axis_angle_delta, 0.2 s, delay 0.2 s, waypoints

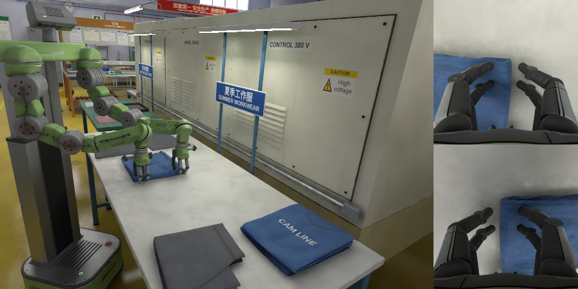R 456 19 28, -12 11 -99, -70 70 16, 42, tips 18 -29 147, 18 29 147, -18 29 147, -18 -28 147. L 610 165 29, -12 12 -99, 70 -70 -17, 42, tips 18 29 147, 18 -29 146, -18 -29 146, -18 29 146. Base. Camera 1103 -1133 667, -21 92 -33, 97 24 5

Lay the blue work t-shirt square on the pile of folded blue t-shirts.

right position: 0.0 0.0 -1.0; rotation: -0.17 -0.97 0.16 0.1; gripper: 4.2; thumb: 0.0 -0.1 0.0; index: 0.0 0.0 0.0; middle: 0.0 0.0 0.0; ring: 0.0 0.0 0.0
left position: 0.0 0.0 -1.0; rotation: 0.85 0.49 -0.17 0.3; gripper: 4.2; index: 0.0 0.0 -0.1; middle: 0.0 0.0 -0.1; ring: 0.0 -0.1 0.0
base: 0.0 0.0 0.0
